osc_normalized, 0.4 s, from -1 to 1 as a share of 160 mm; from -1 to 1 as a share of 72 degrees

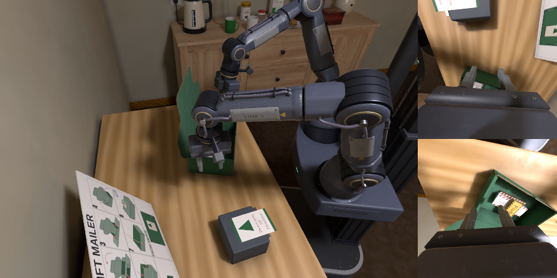R 492 -109 152, 16 9 -98, -55 84 -1, 49. L 497 245 175, -1 -8 -100, 96 28 -3, 49. Base. Camera 433 749 758, 10 -72 -68, -99 -13 -1

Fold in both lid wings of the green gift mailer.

[0.102, -0.474, 0.162, -0.015, 0.021, 0.389, 0.11, 0.543, -0.069, 0.163, -0.029, -0.011, -0.207, 0.11, 0.000, 0.000, 0.000]
